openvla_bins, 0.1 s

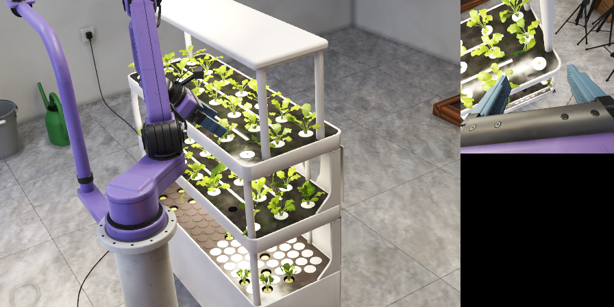R -39 -81 1755, 74 48 48, 26 46 -85, 94. Camera 898, -8 -87 -49

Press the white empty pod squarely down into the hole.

done
